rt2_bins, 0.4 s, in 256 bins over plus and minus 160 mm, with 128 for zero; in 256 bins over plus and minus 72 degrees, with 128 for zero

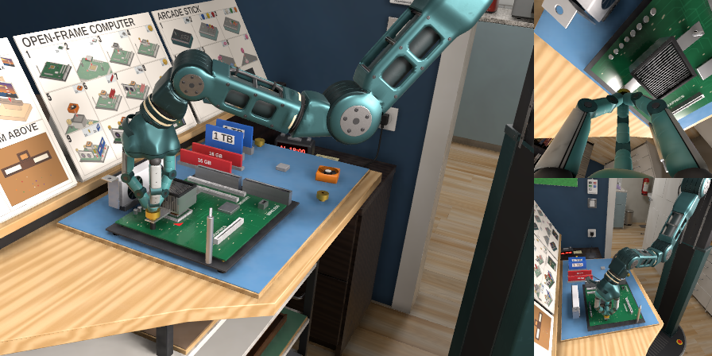R 599 21 88, -1 0 -100, -97 23 1, 0, tips 0 -8 153, 7 4 153, -7 4 153. Base. Camera 478 946 563, -8 -91 -41, -100 5 7

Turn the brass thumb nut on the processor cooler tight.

0 128 129 115 128 128 95 255 128 135 124 120 124 122 136 124 122 128 128 128
